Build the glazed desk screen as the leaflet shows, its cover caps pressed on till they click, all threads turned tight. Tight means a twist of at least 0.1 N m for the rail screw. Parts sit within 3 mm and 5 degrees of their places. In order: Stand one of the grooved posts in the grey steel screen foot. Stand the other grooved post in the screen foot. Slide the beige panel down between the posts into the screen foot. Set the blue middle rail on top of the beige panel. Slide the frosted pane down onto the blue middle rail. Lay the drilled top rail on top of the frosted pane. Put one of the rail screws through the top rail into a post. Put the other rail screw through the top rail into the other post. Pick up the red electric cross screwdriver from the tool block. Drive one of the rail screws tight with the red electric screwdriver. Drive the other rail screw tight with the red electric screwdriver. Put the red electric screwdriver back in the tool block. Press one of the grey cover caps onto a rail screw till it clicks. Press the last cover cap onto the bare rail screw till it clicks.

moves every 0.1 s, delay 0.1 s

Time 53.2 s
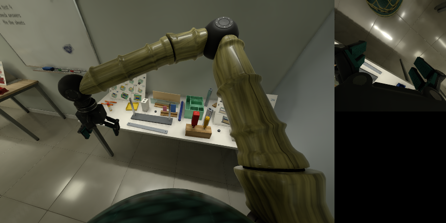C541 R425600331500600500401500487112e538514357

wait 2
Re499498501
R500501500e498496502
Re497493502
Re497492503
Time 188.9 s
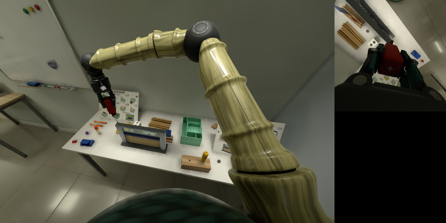C541 R410597385499600500405499469042e524516356

hold
R500502500
hold
R500502500500500499500
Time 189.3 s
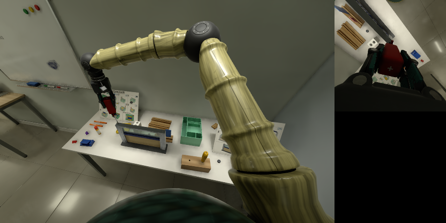C541 R410597385499600500405499469042e525516356

hold
hold
hold
hold
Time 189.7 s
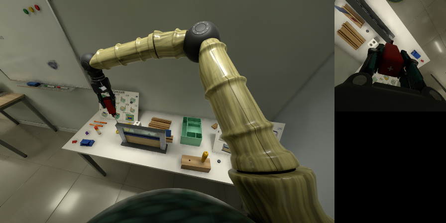C541 R410597385499600500405499469042e524516356

R500503500
R500504500
hold
R501505500
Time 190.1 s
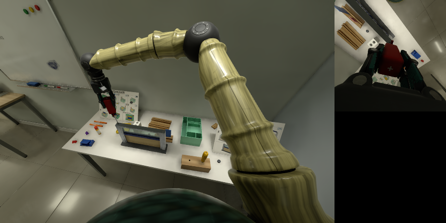C541 R410597385499600500405499469042e524516357

hold
R500505500
R500505500
hold
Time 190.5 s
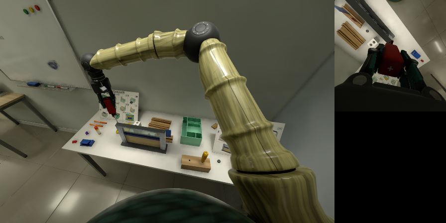C541 R410597385499600500405499469042e524516357

hold
R500505500
R500505500
hold
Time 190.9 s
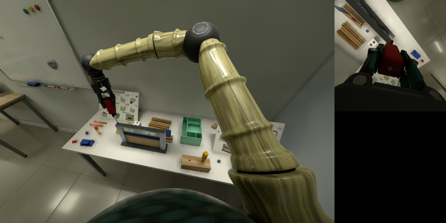C541 R410598385499600500405499469042e524516357

hold
hold
hold
hold
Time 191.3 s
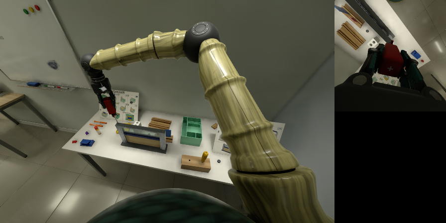C541 R410598385499600501405499469042e524516357

hold
R501505500
hold
hold
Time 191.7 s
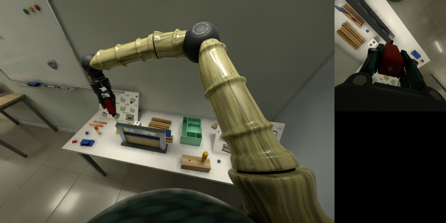C541 R410598385499600501405499469042e524516357

R500505500
hold
hold
hold
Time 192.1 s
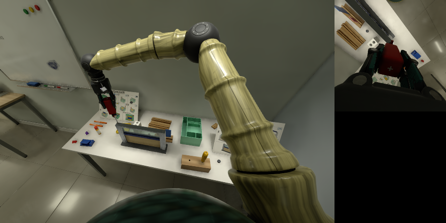C541 R410598385499600501405499469042e524516357

hold
R500505500
hold
hold
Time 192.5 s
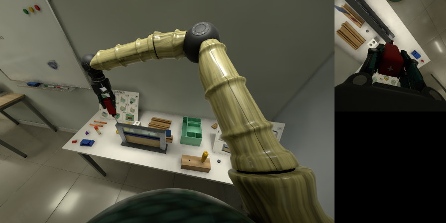C541 R410598385499600501405499469042e524516357

hold
R501505500
hold
hold
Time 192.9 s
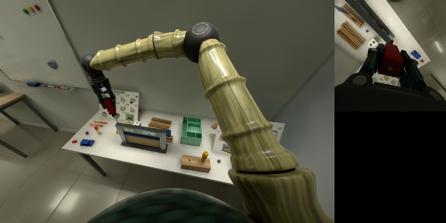C541 R410598385499600501405499469042e524516357

R500505500
hold
hold
hold
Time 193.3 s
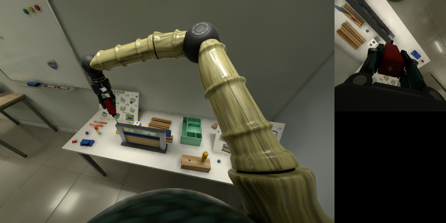C541 R410598385499600501405500469042e524516357

hold
hold
hold
hold
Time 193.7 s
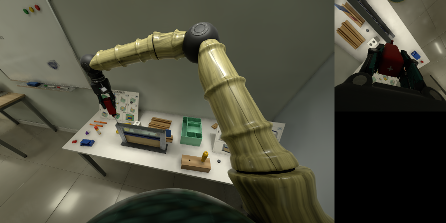C541 R410598385500600501406500467042e524516357

hold
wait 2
R501503500499501499500
R501501500
R501499500499500499500
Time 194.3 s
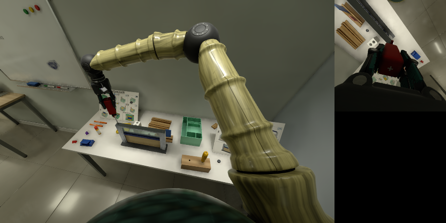C541 R410598385499600501406500467042e524517357

R501497500
R500493500500500499500
R500489499
R501486499500500499500
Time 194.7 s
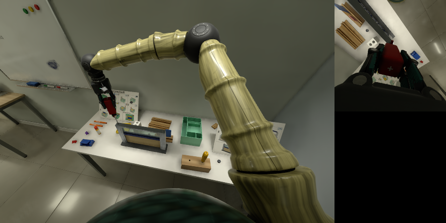C541 R410598385499600500406499466042e525517357

R500489499
R500494500
hold
hold
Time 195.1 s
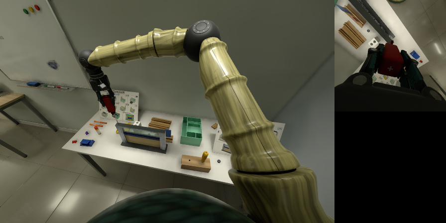C541 R410594385500600500406500466042e524515356

hold
hold
hold
R500500500
hold
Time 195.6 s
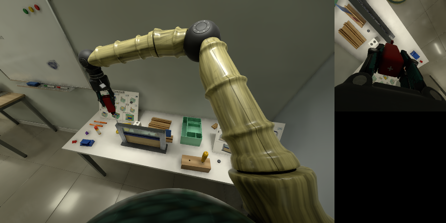C541 R410594385500600500406500466042e524515356

hold
hold
R506490496
R514482491
R528482482500501500500
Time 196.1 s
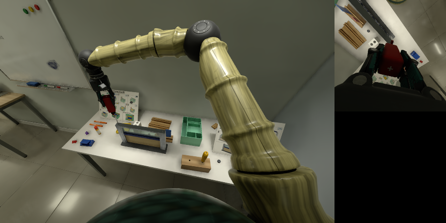C541 R411593385500600500406500466042e526515356

R541490475500502500500e541479495
R547496472e547480494
R548500471499501500500e547484494
R546502473499502499500e544488494
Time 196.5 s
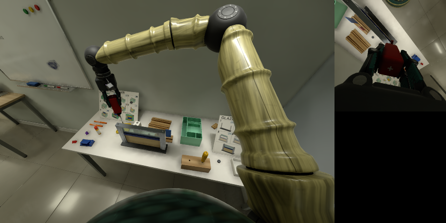C541 R426589375499600501405500468042e542506354

R541501476e539490493
R532501481499501499500e530493494
R521500487e520495496
R510500493
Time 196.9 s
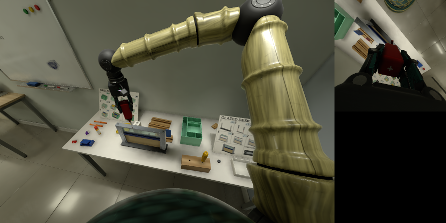C541 R443590365500600500405500470042e558502351

hold
hold
hold
hold
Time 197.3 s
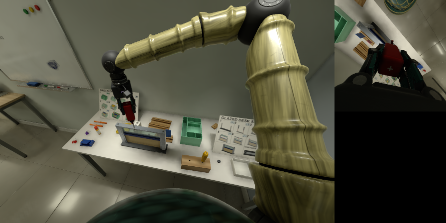C541 R446590363500600500405500470042e561501350

B500500492
B500500478
R501498500 B500500462
R503498500500501501500 B500500448
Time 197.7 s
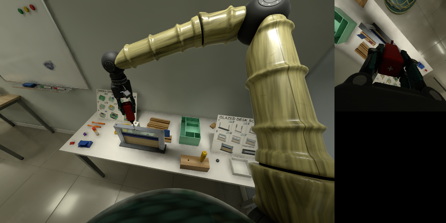C541 R446591363501600500405501470042e561501350

B500500438
B500500432
B500500429
R500499499 B500500431
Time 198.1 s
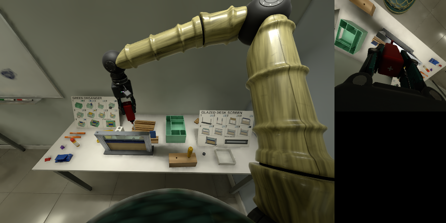C541 R446590364500600500404500471042e561501350

B500500438
B500500448
B500500461
B500500477
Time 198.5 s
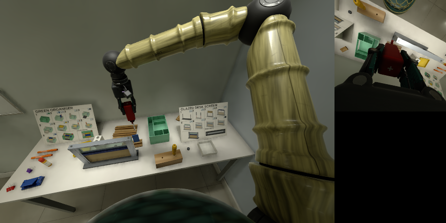C541 R446590364500600500404499471042e561501350

R498499499
R497499499
hold
hold
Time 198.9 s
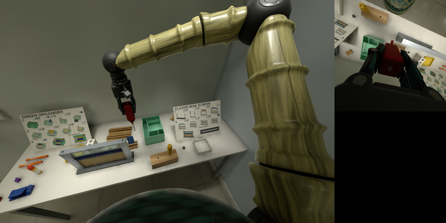C541 R446590363500600500404500471042e561501350

hold
hold
hold
R506506495
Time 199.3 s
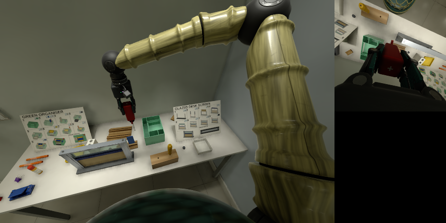C541 R446590363500600500404500471042e561501350

R515514491
R523521487500501500500
R528525484
R530529481500501500500
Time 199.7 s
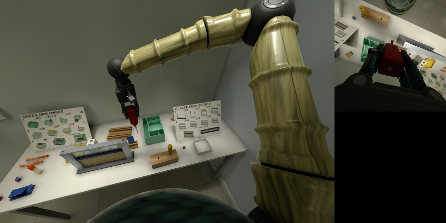C541 R452596360500600500404500472042e566502351

R531531480
R532531481500501499500
R532531481e519505499
R531532481500501500500e518505499
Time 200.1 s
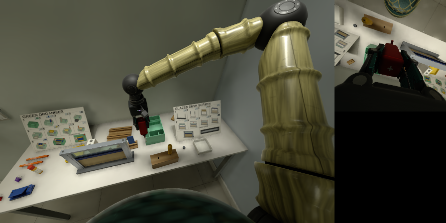C541 R465610352500600500404500473042e575505351

R530532481e517507500
R527530484499501500500e515509501
R522528487
R514522491500501499500
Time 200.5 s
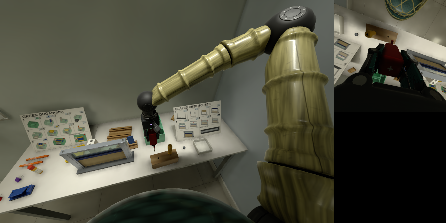C541 R478624345500600500403500474042e583509351

R507516494
R502508497
hold
hold
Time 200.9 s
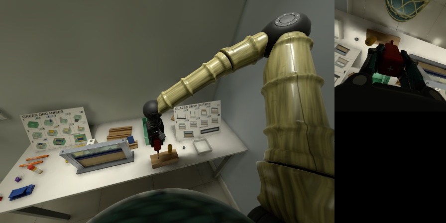C541 R482632342500600500403500475042e583511352

hold
hold
hold
hold
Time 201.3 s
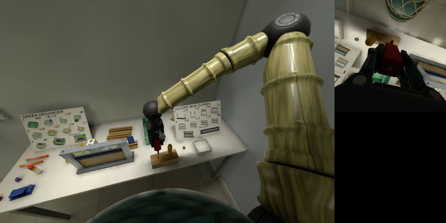C541 R482632342500600500403500475042e583511352

R500507500
R500514500
R500515500
R499512500
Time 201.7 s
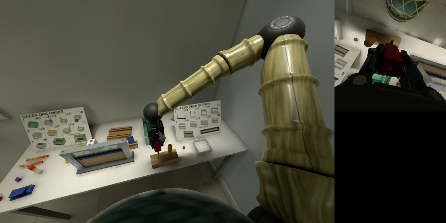C541 R482636342501600500403501475042e582513353

R500509499
R500507500
hold
hold
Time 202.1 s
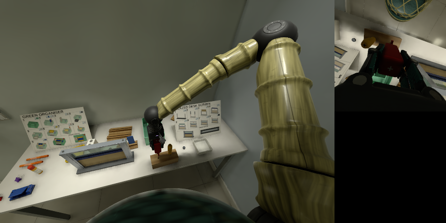C541 R482640342500600500403500475042e580515355

R500499499
hold
R500501500
R500510500
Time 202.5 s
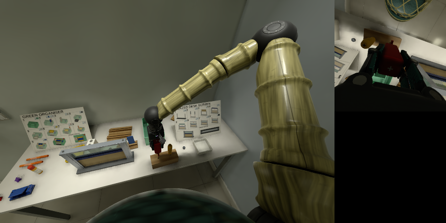C541 R482641342500600500403500475042e580515355

R500519500
R500525500
R500525500
R500520499
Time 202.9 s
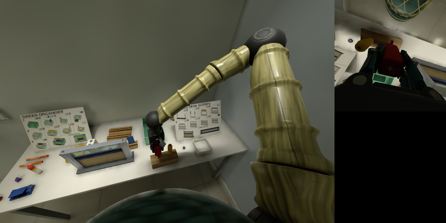C541 R482650342500600500403500475042e578520358

R500512499
R500505499
hold
hold
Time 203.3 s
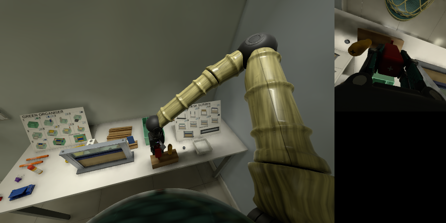C541 R482655342500600500403500475042e575523360

hold
hold
hold
R501498500
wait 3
